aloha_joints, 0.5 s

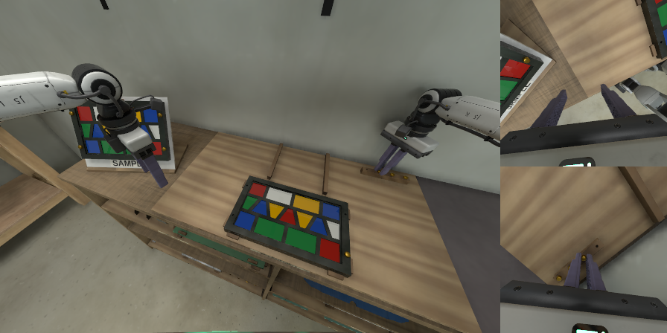R joints 92 47 -107 46 -78 80 -112, 572 -487 48, 0 0 -100, 94 34 0, 12. L joints 107 52 -108 97 -80 84 2, 481 286 123, 0 0 -100, -65 -76 0, 82. Torso joints 379. Base. Head 0 46. Camera 151 0 499, 70 0 -72, 0 -100 0
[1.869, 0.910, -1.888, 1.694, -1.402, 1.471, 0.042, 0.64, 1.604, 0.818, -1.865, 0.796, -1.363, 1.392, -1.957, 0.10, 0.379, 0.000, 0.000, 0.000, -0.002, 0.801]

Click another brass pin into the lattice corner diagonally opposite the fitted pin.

[1.869, 0.911, -1.888, 1.694, -1.402, 1.471, 0.041, 0.64, 1.685, 0.841, -1.858, 0.876, -1.383, 1.463, -1.900, 0.00, 0.379, 0.000, 0.000, 0.000, -0.001, 0.800]
